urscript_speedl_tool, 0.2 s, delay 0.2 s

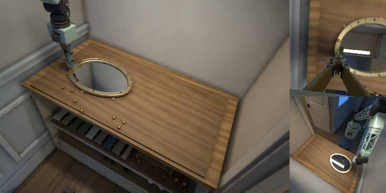R -364 734 907, 0 100 0, 87 0 -49, 0. Base. Camera 817, 8 73 68, 99 -10 0

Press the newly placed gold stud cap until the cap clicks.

speedl(in_tool([-0.001, 0.000, 0.042, 0.00, 0.00, 0.00]), a=5)
rq_move(255)
set_base([0.000, 0.000, 0.00])
